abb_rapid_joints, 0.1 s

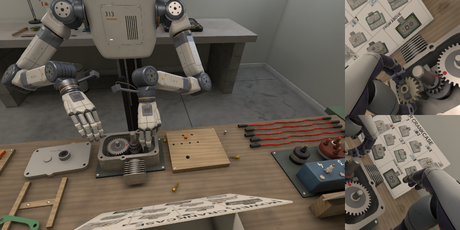R joints 28 43 -40 127 28 -61 22, 517 -116 168, 34 8 -94, 76 56 32, 96, tips 15 -12 123, 21 106 124, 4 106 125, -13 107 122, -28 104 102. L joints 33 19 -49 113 10 -97 51, 512 58 104, -1 2 -100, -100 2 1, 41, tips 15 -16 124, 24 -73 125, 6 -72 125, -10 -43 56, -22 -42 51. Torso joints 784. Base. Camera 991 64 604, -76 14 -63, 16 99 3
T_ROB_R: MoveAbsJ [27.6,43.2,-39.7,126.9,28.2,-61.2,21.6], vmax, fine, tool0;
T_ROB_R: g_MoveTo 96.0;
T_ROB_R: Set_thumb [15.0,-12.1,123.1];
T_ROB_R: Set_index [21.1,105.7,124.2];
T_ROB_R: Set_middle [4.0,106.4,125.3];
T_ROB_R: Set_ring [-12.5,106.7,121.6];
T_ROB_R: Set_little [-28.1,104.4,102.2];
T_ROB_L: MoveAbsJ [33.5,19.3,-49.1,113.4,10.4,-96.7,50.8], vmax, fine, tool0;
T_ROB_L: g_MoveTo 41.1;
T_ROB_L: Set_thumb [14.8,-16.3,124.3];
T_ROB_L: Set_index [23.8,-73.1,125.2];
T_ROB_L: Set_middle [6.2,-71.8,124.9];
T_ROB_L: Set_ring [-10.1,-43.4,55.6];
T_ROB_L: Set_little [-22.0,-41.9,51.0];
Set_torso [783.8];
Set_base [0.0,0.0,0.0];

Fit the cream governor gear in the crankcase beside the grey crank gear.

T_ROB_R: Set_thumb [14.9,-12.0,123.1];
T_ROB_R: Set_index [21.1,105.6,124.3];
T_ROB_R: Set_middle [3.9,106.3,125.3];
T_ROB_R: Set_ring [-12.6,106.7,121.6];
T_ROB_L: MoveAbsJ [33.2,19.4,-49.3,113.2,10.3,-96.2,50.8], vmax, fine, tool0;
T_ROB_L: g_MoveTo 26.5;
T_ROB_L: Set_thumb [15.8,-30.6,122.2];
T_ROB_L: Set_index [22.7,-65.0,123.5];
T_ROB_L: Set_middle [6.3,-67.7,123.8];
T_ROB_L: Set_ring [-10.2,-43.7,55.3];
T_ROB_L: Set_little [-21.5,-41.9,51.1];
Set_base [0.0,-0.1,0.0];
